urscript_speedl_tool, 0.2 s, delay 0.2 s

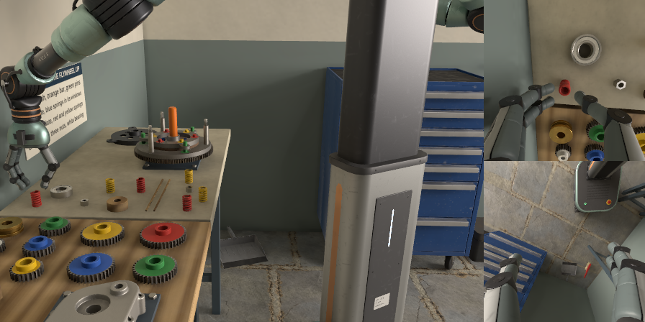R 405 227 1468, 0 100 0, -88 0 -47, 126, tips 0 -75 146, 12 74 147, -12 74 147. L -481 394 988, -4 100 0, 100 4 -2, 30, tips 0 24 146, 12 -23 147, -12 -23 147. Base. Camera 455, 0 32 95, 100 -1 0

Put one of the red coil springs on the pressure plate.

speedl(in_tool([0.000, 0.000, 0.000, 0.00, 0.00, 0.00]), a=5) # right
rq_move(0) # right
set_thumb([0.000, 0.000, 0.000]) # right
set_index([0.000, 0.000, 0.000]) # right
set_middle([0.000, 0.000, 0.000]) # right
speedl(in_tool([-0.004, 0.000, 0.050, 0.00, -0.01, -0.26]), a=5) # left
rq_move(193) # left
set_thumb([0.000, 0.000, 0.000]) # left
set_index([0.000, 0.000, 0.000]) # left
set_middle([0.000, 0.000, 0.000]) # left
set_base([0.000, 0.000, 0.00])
